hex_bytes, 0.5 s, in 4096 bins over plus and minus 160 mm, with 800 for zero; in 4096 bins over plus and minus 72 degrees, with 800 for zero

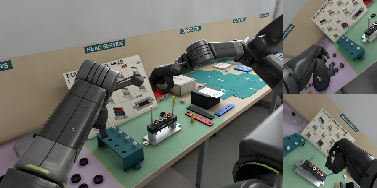R 53 328 717, -19 97 17, -74 -26 62, 3, tips 18 34 106, 18 57 108, 7 45 63, -10 43 56, -22 42 51. L -132 339 472, 0 100 0, 50 0 -86, 12, tips 18 -28 107, 17 -66 108, 7 -43 74, -10 -40 66, -22 -39 59. Base. Camera 1390, -2 43 90, 100 4 0

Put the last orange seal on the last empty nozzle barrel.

7D772FAD3800800800FFF8008008008008008008008008008008008008008008008067FF7FF800800800E05800800800800800800800800800800800800800800800800800800
